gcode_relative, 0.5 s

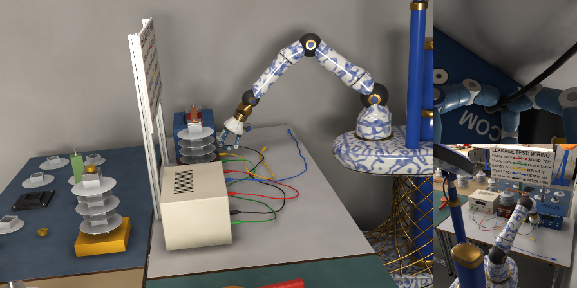R 704 35 43, 55 8 -83, -26 96 -8, 7, tips 0 -15 133, 7 7 131, -4 9 130. Base. Camera 403 2007 787, 15 -93 -34, -99 -13 -9

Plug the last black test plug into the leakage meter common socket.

G91 G1 X0.2 Y0.4 Z0.1 A0.0 B0.0 C0.0 S31.3
M100 (thumb) 0.0 -9.3 2.9
M100 (index) 11.8 6.8 5.1
M100 (middle) -16.6 4.7 6.1
M100 (base) -0.4 0.0 0.0
